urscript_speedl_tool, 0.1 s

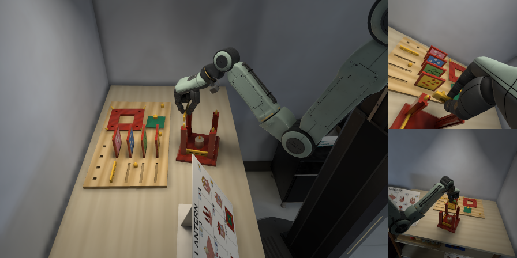R -8 628 827, -2 100 2, -96 -3 28, 0, tips 19 45 148, 22 68 150, 8 53 78, -14 50 69. Base. Camera 846, 2 66 75, 100 -3 0

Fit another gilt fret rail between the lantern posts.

speedl(in_tool([-0.005, -0.002, 0.028, -0.08, -0.09, 0.04]), a=5)
rq_move(255)
set_thumb([0.000, 0.000, 0.000])
set_index([0.000, 0.000, 0.000])
set_middle([0.000, 0.000, 0.000])
set_ring([0.000, 0.000, 0.000])
set_base([0.000, 0.000, 0.00])
